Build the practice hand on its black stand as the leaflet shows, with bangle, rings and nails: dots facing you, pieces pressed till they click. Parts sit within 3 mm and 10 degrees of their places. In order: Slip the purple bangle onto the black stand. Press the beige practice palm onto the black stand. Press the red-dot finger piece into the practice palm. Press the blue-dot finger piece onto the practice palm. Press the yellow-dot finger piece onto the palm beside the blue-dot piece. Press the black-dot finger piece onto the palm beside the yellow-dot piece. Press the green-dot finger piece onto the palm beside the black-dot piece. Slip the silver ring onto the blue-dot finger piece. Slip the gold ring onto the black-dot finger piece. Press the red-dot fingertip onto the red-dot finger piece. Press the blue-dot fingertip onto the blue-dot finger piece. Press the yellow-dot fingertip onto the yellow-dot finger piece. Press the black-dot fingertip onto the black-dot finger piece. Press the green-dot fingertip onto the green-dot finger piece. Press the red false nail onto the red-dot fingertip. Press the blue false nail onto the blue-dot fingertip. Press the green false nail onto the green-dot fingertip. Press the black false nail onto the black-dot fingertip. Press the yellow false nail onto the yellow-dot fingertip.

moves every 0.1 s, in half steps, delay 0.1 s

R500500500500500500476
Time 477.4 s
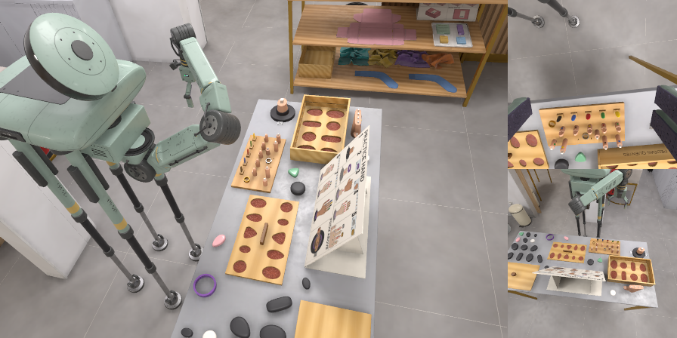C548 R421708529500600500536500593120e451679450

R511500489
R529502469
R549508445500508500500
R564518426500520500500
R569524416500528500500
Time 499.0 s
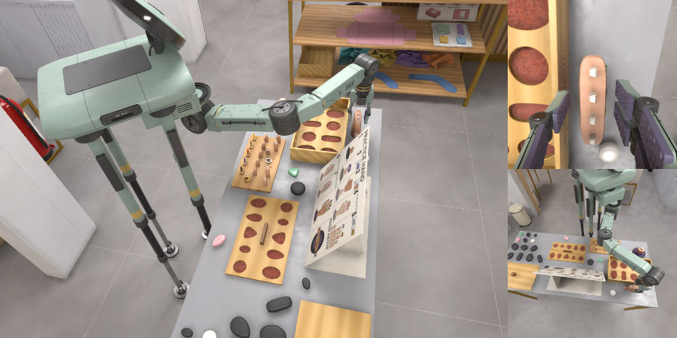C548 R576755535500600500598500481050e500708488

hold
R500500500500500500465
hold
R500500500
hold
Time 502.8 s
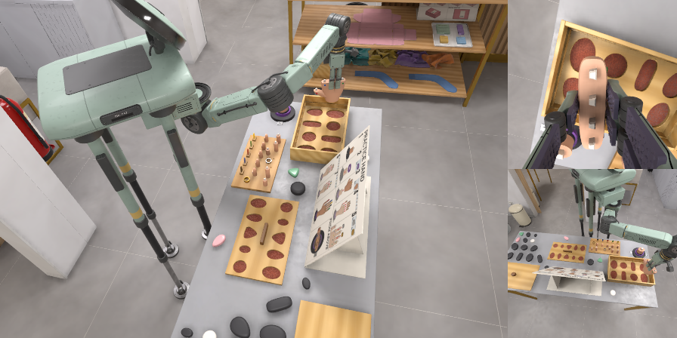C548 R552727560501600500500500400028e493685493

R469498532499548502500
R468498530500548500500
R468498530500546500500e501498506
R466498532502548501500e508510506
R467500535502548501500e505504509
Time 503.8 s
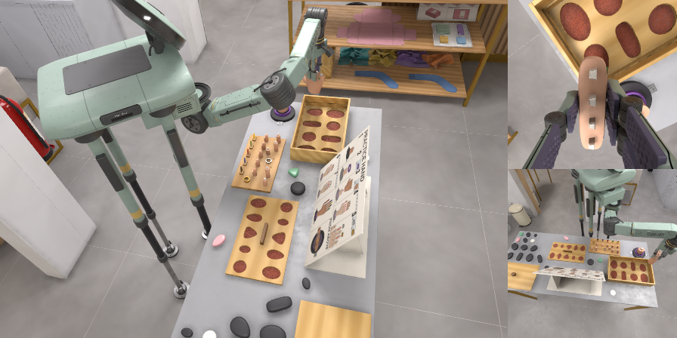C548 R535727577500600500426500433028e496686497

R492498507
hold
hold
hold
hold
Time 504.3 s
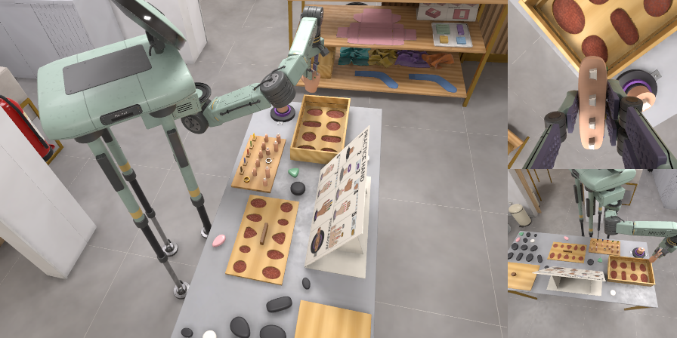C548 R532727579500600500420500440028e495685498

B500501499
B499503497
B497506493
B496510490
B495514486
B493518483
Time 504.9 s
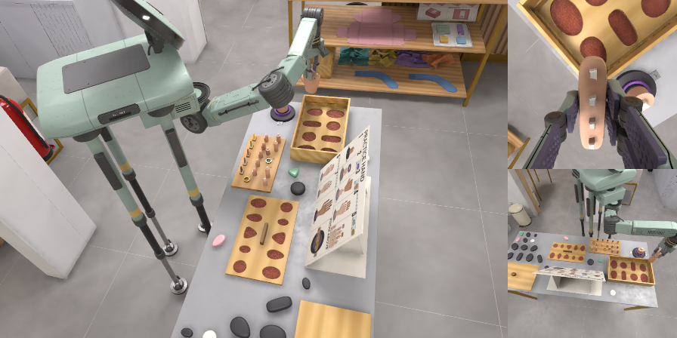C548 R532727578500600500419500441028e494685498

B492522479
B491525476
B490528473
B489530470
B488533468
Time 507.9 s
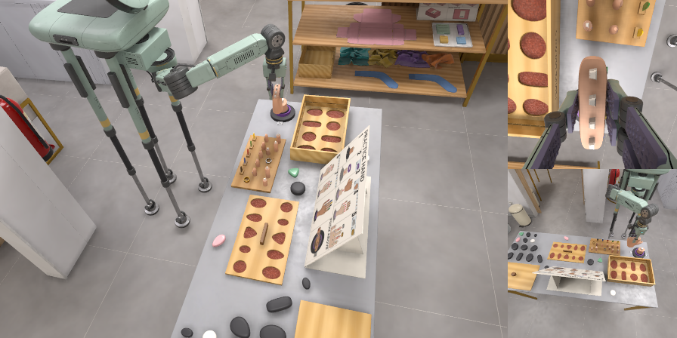C548 R494727548500600500401500516028e410685520

B494515485
B496512488
B497509492
B498505496
hold
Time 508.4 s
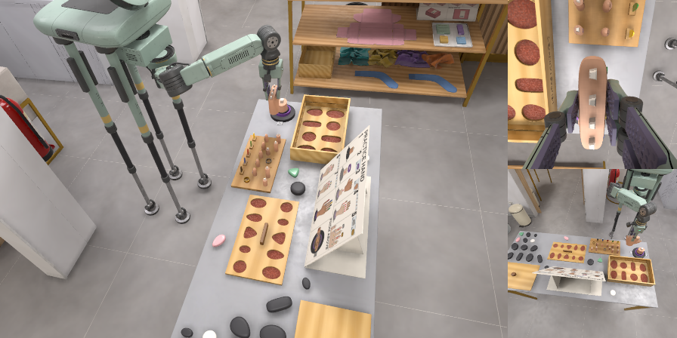C548 R491727547500600500402500522028e406685523

hold
hold
hold
hold
R506498519
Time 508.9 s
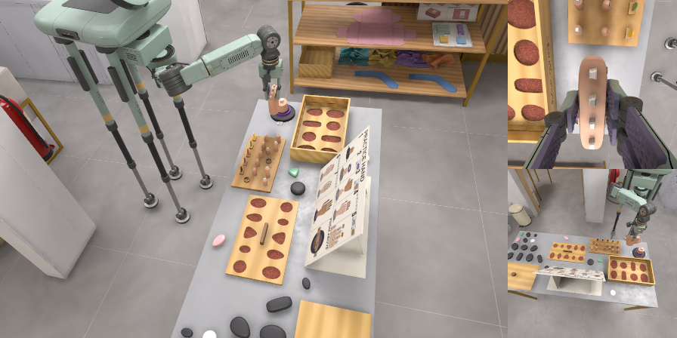C548 R491727547500600500402500522028e405685523

R514498540
R520500563e535502516
R524502577500502500500e550518515
R528506586e557518522
R528508584e552508527
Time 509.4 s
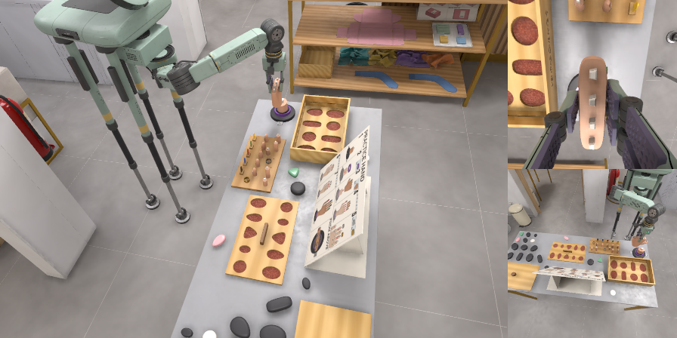C548 R495727561500600500403500523028e412686526

R521514569
R516518552
R510524531
R505526515
R501516504
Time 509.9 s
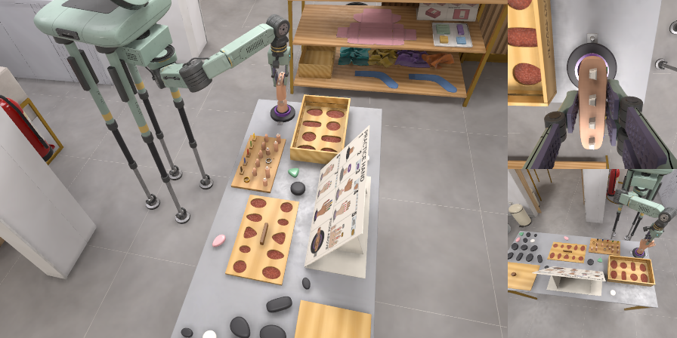C548 R500732575500600500403500523028e422688532

hold
R500500500500502500500
hold
hold
R500502500
R502506500500498500500
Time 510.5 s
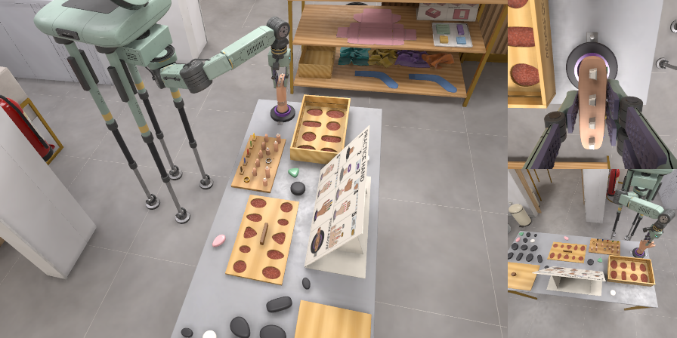C548 R500734576500600500403500524028e422689531

R502510500
R502512500
R500516500
R498520500
R498522500
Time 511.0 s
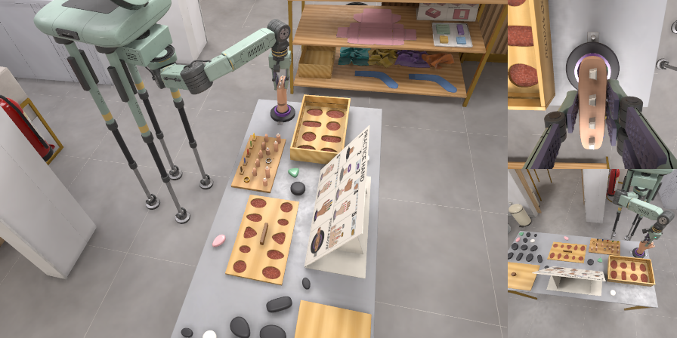C548 R500736576500600500403500523028e423690531

R500522500
R500522500
R500528500
R500528498
hold
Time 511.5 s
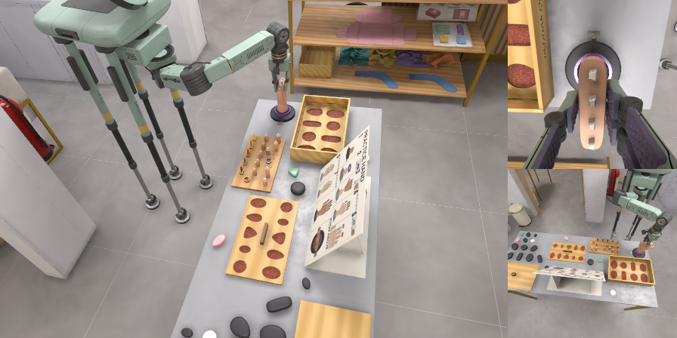C548 R500739576501600500403501523028e423691530

R500516500
R500506500
R500500500
R500494500
hold
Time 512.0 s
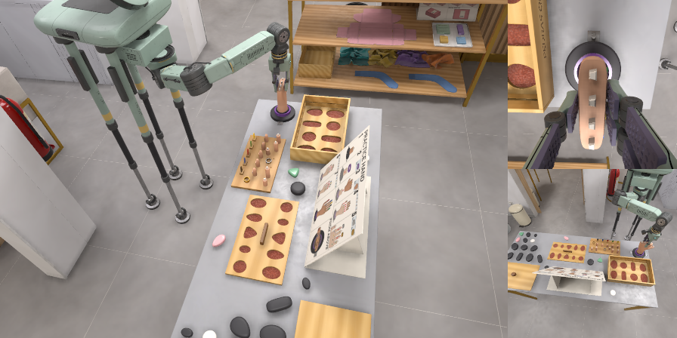C548 R500739576501600500403501523028e422691530

hold
R500498500
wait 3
R500500500500500500512
hold
hold
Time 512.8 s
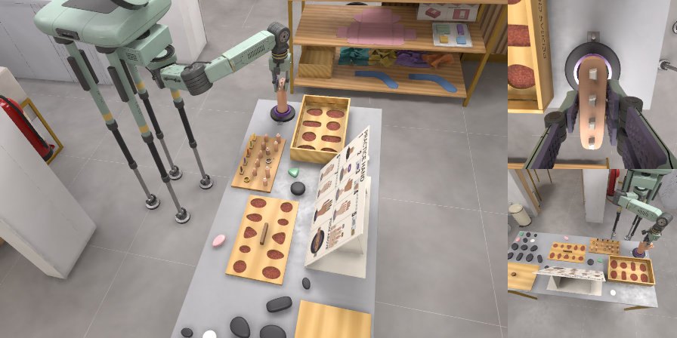C548 R500739576500600500403501523028e423691530

hold
hold
hold
R500492500
R500470500
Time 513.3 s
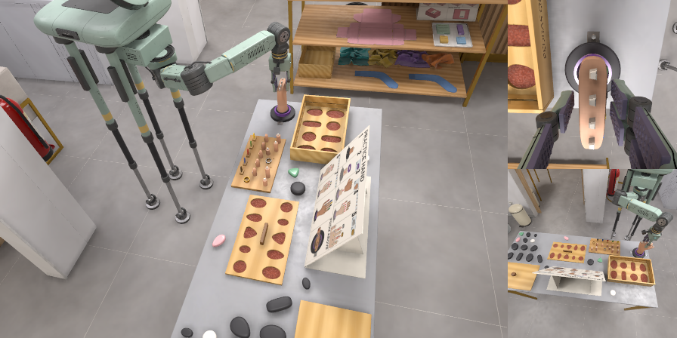C548 R500739576500600500403501523040e423691530

R500448498
R497436496
R496440489500496500500
R493454475500486500500
R489474461500476500482
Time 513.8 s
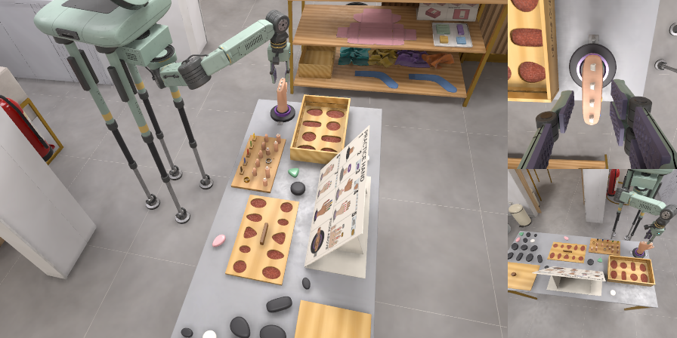C548 R500726574501600500402501520040e422685533

R488496455500468500500
R488510459500464500500
R491516461500464502500
R491516463500462502500
R489516463500462500500
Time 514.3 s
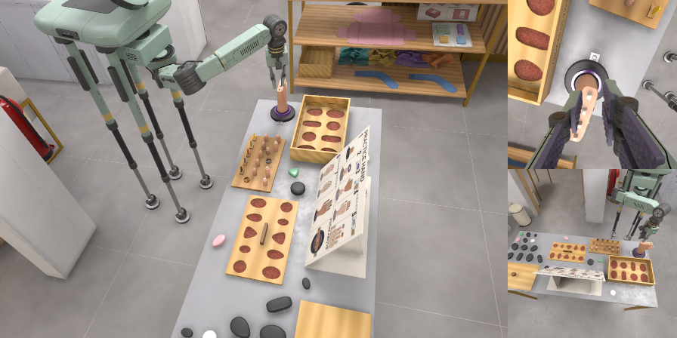C548 R497726563500600500400500491022e417688528

R490516467500462500500
R492514467498462500500
R492516467498462500500
R490516469500462500500e487526482
R490514469500464500500e489526484
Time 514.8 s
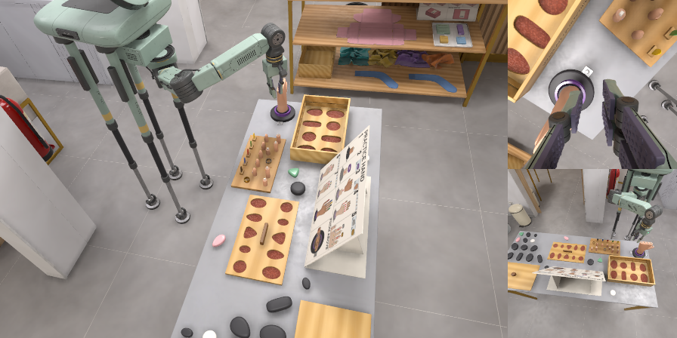C548 R494730555500600500409500458022e414693523

R492514469500462500500
R492514469500462500500
R492516469500462500500
R492514469500464500500e480498491
R493514471500464500500e477488494
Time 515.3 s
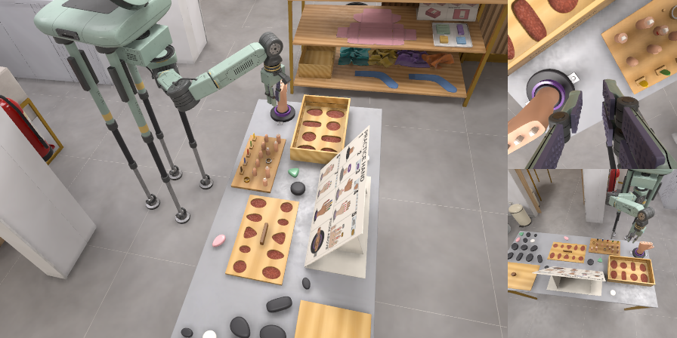C548 R492733547500600500427500432022e410699519

R490514469498464500500
R491514471500462500500
R492516469500462500500
R492514469500462500500
R492514469500462500500e482498493
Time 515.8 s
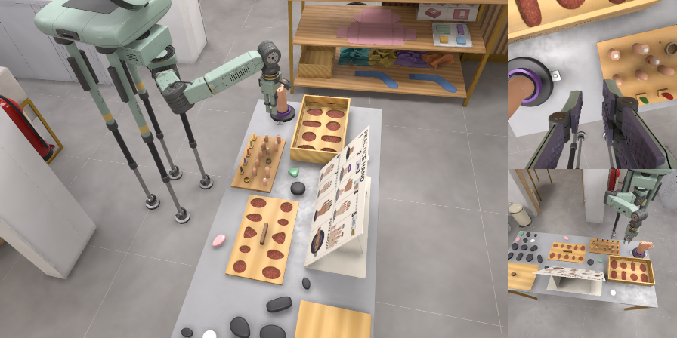C548 R490738539500600500456500410022e406699517

R492514469500462500500e479488496
R490514469500464498500
R490516469500464500500
R492516467500462500500
R492516467498462500500
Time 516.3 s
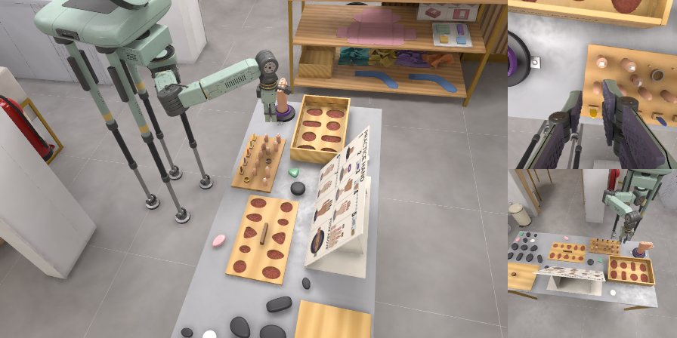C548 R488741531500600501489501401022e401700515

R490516465498462500500
R490518465500464500500
R491518463500464500500e483500495
R491518463500462500500e479490498
R488520459500462500500
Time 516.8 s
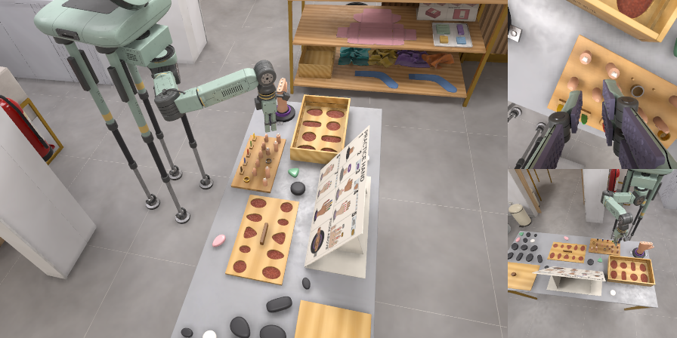C548 R485746521500600500523500403022e398704513

R488526457500466500500
R490534457500474498500
R492538467500486498500
R492536479
R496520491
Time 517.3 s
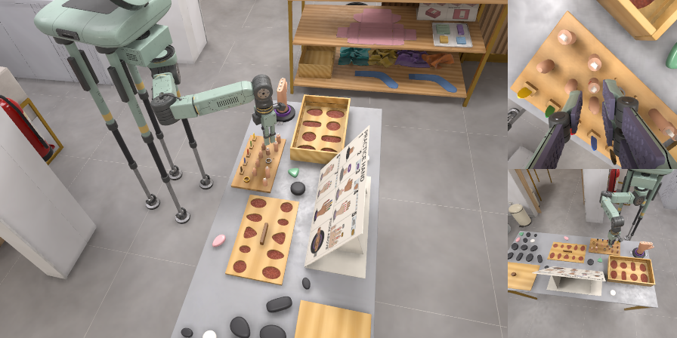C548 R483754512501600501545500411022e393707511

hold
R500500500
hold
R500506500
R498522500
R496538499
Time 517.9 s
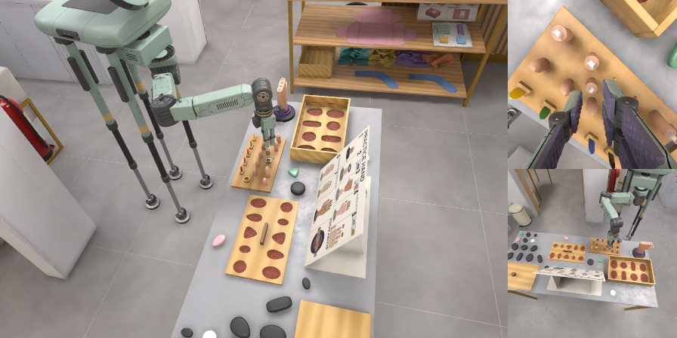C548 R482756511501600500545500410022e392708511

R496546499
R500544500
R500540502
R500532500
R500516500
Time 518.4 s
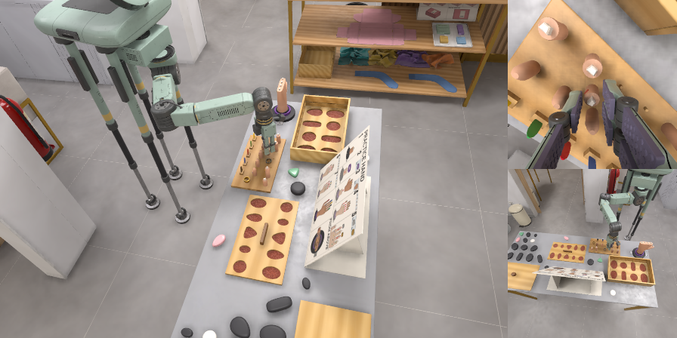C548 R482766511501600500544500410022e391713510

hold
hold
R500500500500498500478
hold
hold
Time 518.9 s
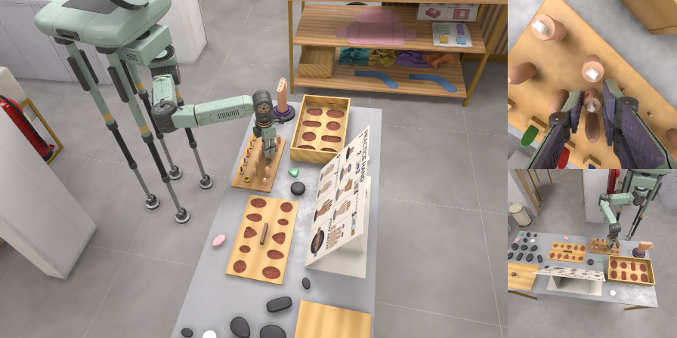C548 R482769511501600500545500411021e391714510

hold
hold
hold
hold
hold
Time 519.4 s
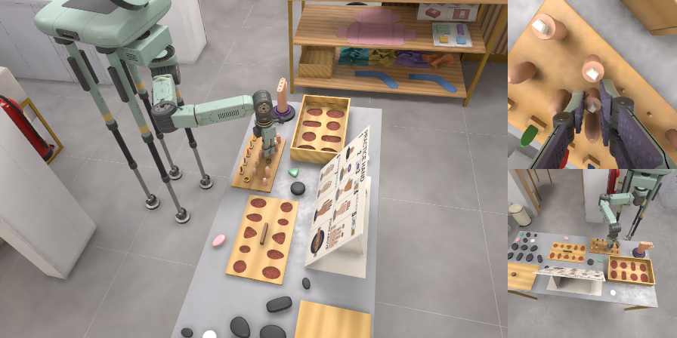C548 R482769511501600500545500411016e391714509

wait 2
R500476500
R500452500
R500434502
R501434506
R506432523500494502500
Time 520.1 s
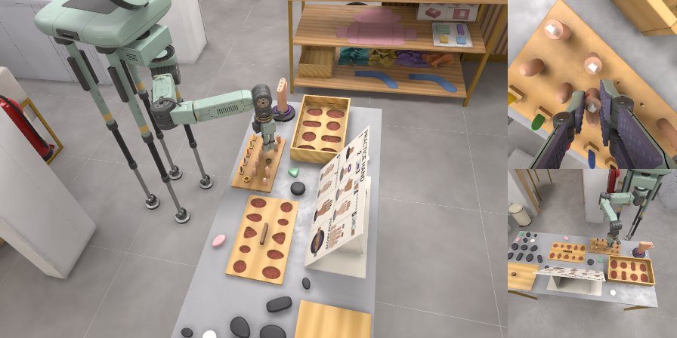C548 R482761511501600500545500411016e391710510

R512434543500488502500
R517444558498478500500
R516456566500468500500
R519464568500462500500
R518466564500462500500
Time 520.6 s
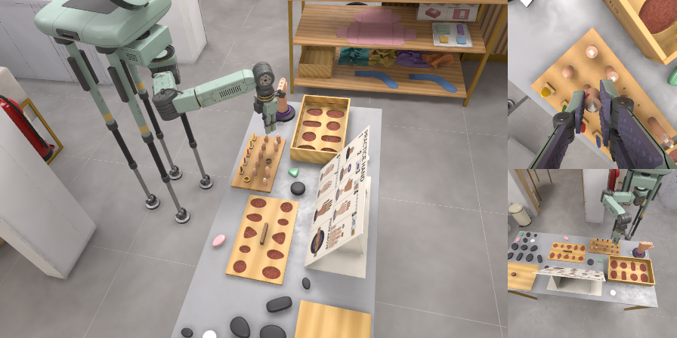C548 R485745522501600500558499418016e396702513

R516468562500462500500
R515468560500462500500
R515470556500462500500
R515470556502462500500
R514472554502464502500
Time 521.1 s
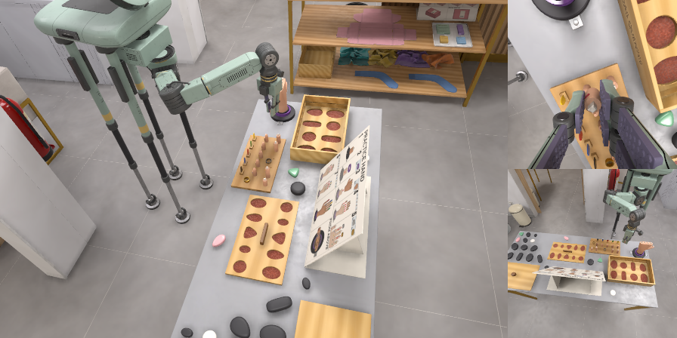C548 R489737538501600499582499443016e404699517

R516472554500462500500
R516472552500462500500
R514472552500462500500
R514476552500464500500
R514480554500464500500
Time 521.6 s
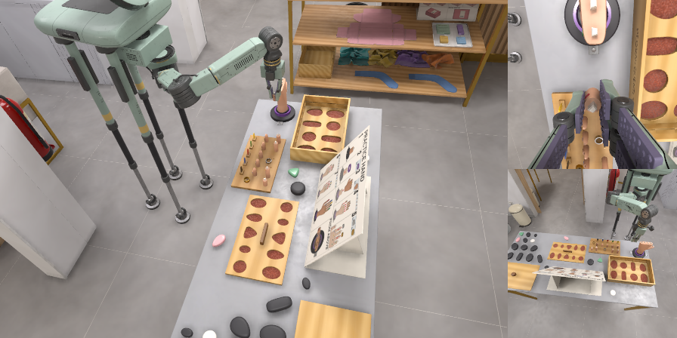C548 R492730551500600500596500470016e412696521

R514486552500464500500
R514490554500462500500
R515492556500462500500
R515494558500462500500
R517494558500464500500
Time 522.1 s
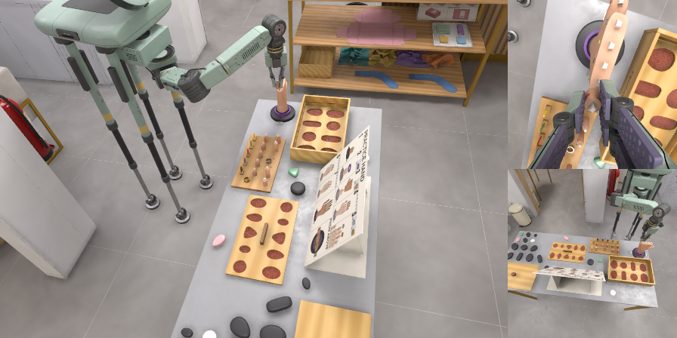C548 R496726566500600500600500507016e421695527

R517494560500462500500
R518492566500462500500
R519494568502464498500
R519500568502472498500
R516512562500480500500
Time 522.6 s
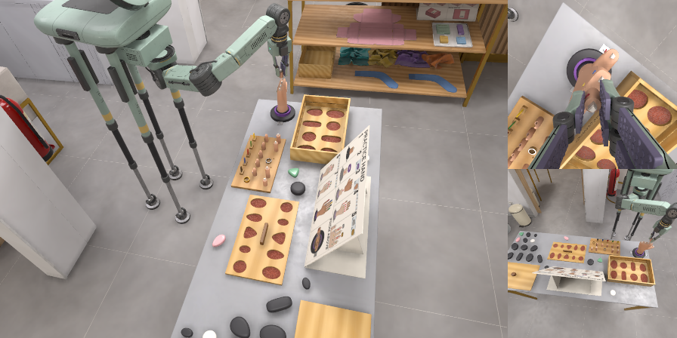C548 R500724581500600500593500537016e431694535

R510532543500488500500
R507550525e508512501
R501554508e494502491
R500548502e492500491
R500528498e495506493
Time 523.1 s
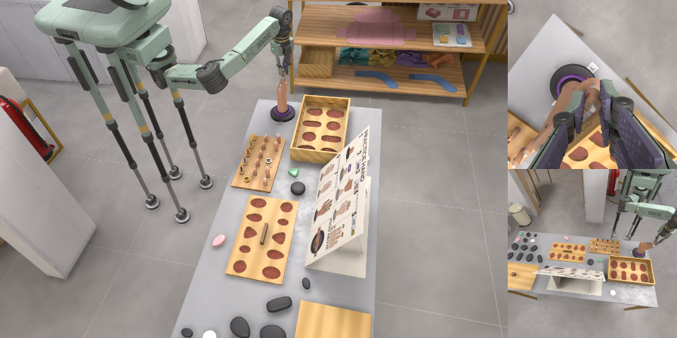C548 R504733593501600500587500549016e435696538

hold
R500500500
hold
hold
R502500500500500502500
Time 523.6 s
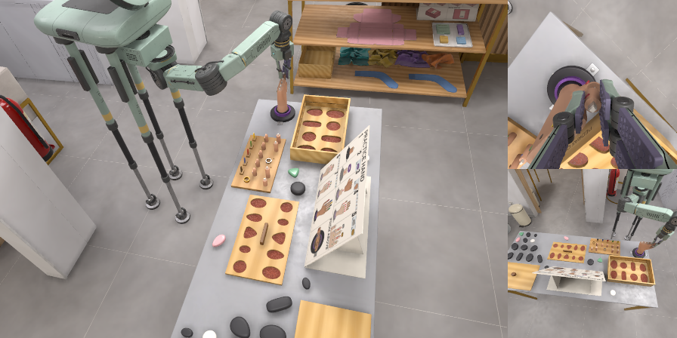C548 R503736592501600500587499549016e434697538

R504500501
R504504501500498502500
R502508500
R500510498
R500514498
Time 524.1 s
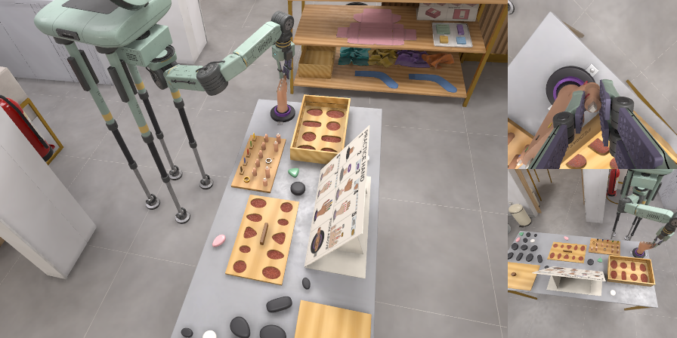C548 R504737593499600501587500550016e435697538

R500518500
R500520500
R500518500
R500522500
hold
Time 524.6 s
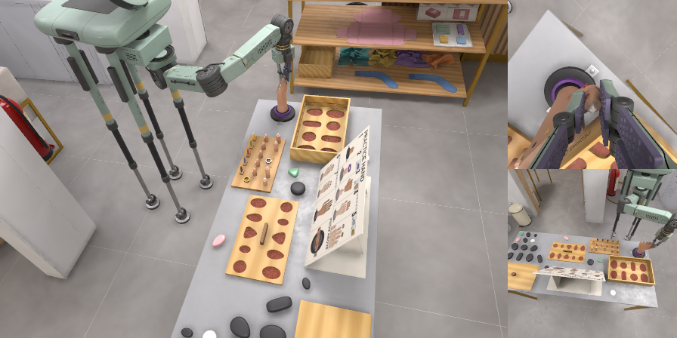C548 R504740592500600501587499549016e435699537

hold
R500512502
R500504502
R500500502
R500496500
R500494500
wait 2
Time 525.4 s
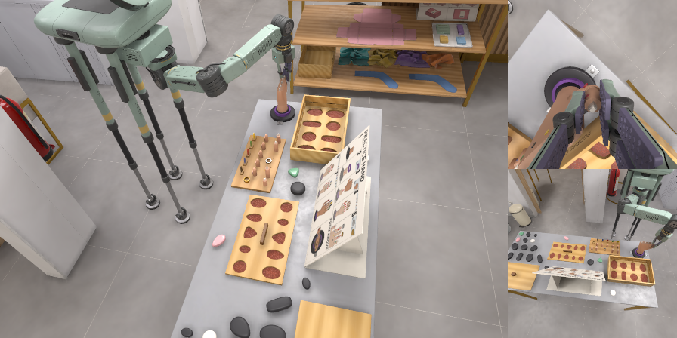C548 R504740592500600501587500549016e435699537

R500500500
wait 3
R500500500500500500510
R500500500500500500508
hold
hold
R500492500
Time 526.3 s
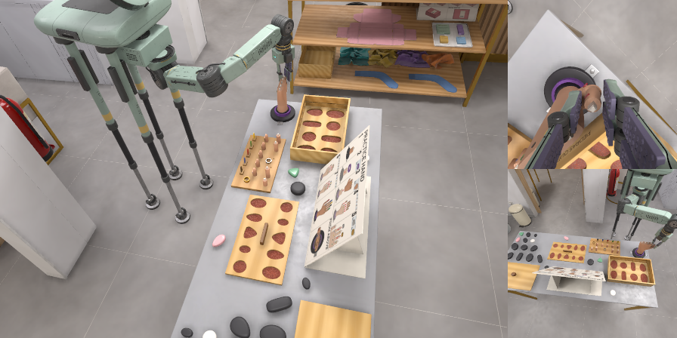C548 R504740592500600501587500549024e435699537

R498468500
R498448500
R499438494
R499444482500510500506
R496464466500532502500
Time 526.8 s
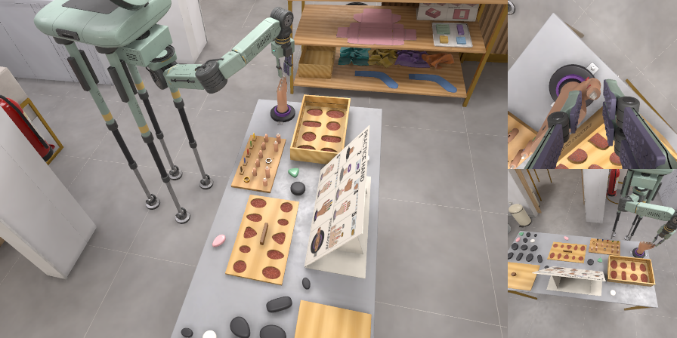C548 R504731592500600501587500549024e435695539

R492482459500552502500
R494496456500562500500
R494502458500566500500
R495506462500566500500
R493504463500566500500
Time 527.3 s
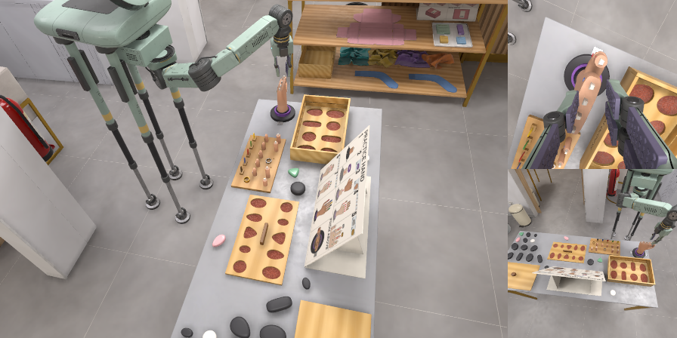C548 R502726582500600501600500508030e429690536

R493504465500566500500
R494504467500564500500
R496504468500564500500
R496502466500566500500
R494502469500566500500
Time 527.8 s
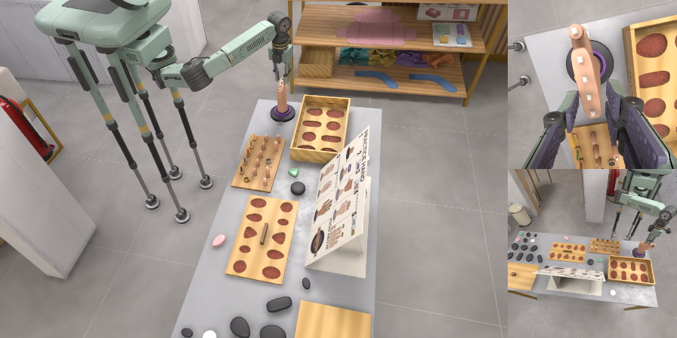C548 R501727573501600501587500451030e422687532

R494504469500566500500e486504488
R496504470500564500500e492512487
R496504468500566500500e490504490
R494504469500566500500
R494504469500566500500e484496493
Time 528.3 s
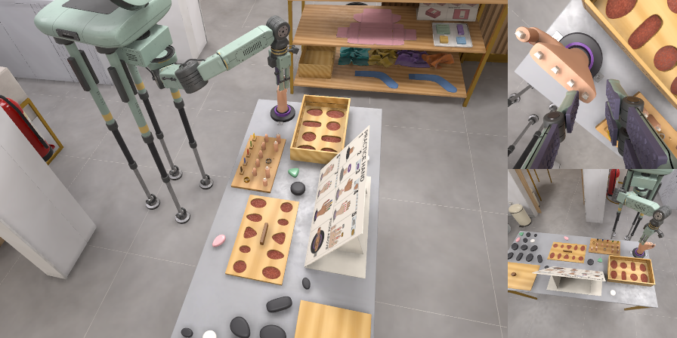C548 R500728565501600501545500411030e418687529

R496504470500566500500e492510489
R496504470500566502500e492510489
R495504471500564500500
R494504469498564500500
R496504468500566500500e487498494
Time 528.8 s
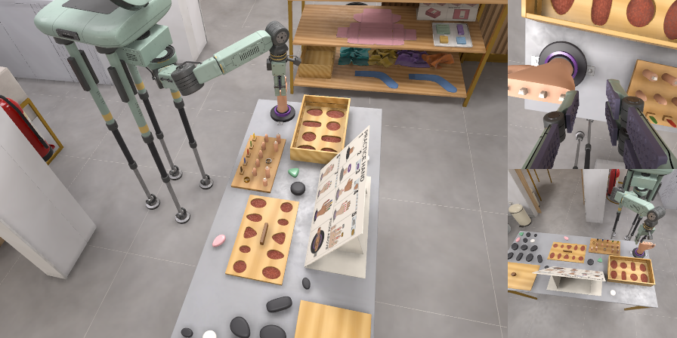C548 R499729557501600501487501401030e415687527

R496508470500566500500e494516487
R496514468500566500500e489516486
R494518467500566500500
R494522469500564502500
R494526467500566502500
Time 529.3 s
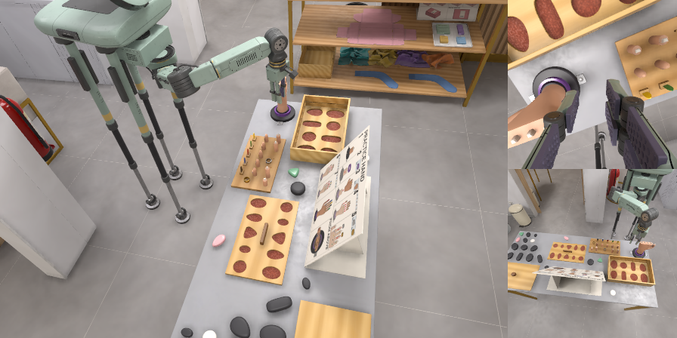C548 R497732549501600500434501425030e411688525

R496530466500566500500e486510488
R495530464500564500500e488528482
R495532464500564500500e489524484
R495534462500566500500e485514486
R493536461500566500500
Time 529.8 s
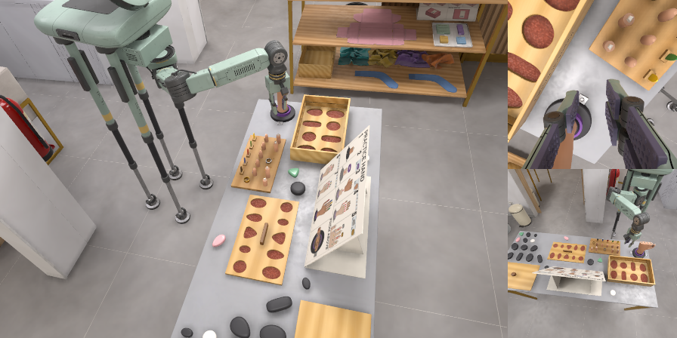C548 R496739540500600500403500474030e408692522

R492540459500562500500
R494546454500554500500
R495548460500540500500
R494548469500522500500
R497538482
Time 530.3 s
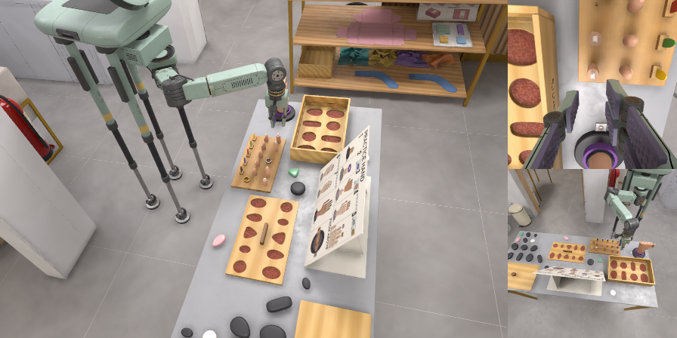C548 R494750529500600500403500524030e405695519

R499522492
hold
hold
R498518502500498500500
R498536500500496500500
